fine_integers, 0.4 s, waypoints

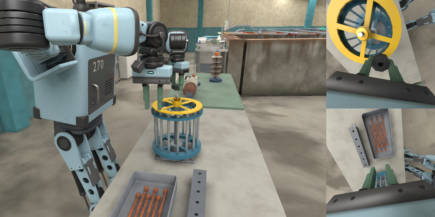R 393 -308 342, 0 0 -100, -100 -2 0, 28. L 407 84 301, 0 0 -100, -77 64 0, 42. Base. Camera 559 -950 571, -20 92 -34, 98 20 -1
39251,-30812,34178,22382,-22041,30,2800,40746,8428,30101,13378,-28410,-56,4170,0,0,0

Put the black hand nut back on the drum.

39240,-30821,34114,22381,-22027,34,2800,42257,2159,33343,18103,-25610,-116,2979,-4,-12,0
